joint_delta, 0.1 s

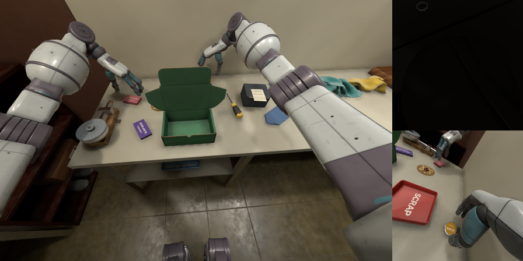R joints 104 18 -47 40 83 -82 -62, 976 -156 73, -1 0 -100, 27 96 0, 64, tips 21 16 153, 30 100 155, 6 100 155. L joints 95 35 -41 60 93 -106 -87, 831 302 76, 0 -2 -100, 32 95 -2, 109, tips 22 7 154, 30 -122 155, 6 -123 155. Torso joints 366. Base. Camera 228 -6 506, 59 -5 -81, -9 -100 0

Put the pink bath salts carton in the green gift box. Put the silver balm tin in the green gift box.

R486501484495513522486499t500500500i500500500m500499500 L481498498495491516483499t500500500i500500500m500500500 B500500500
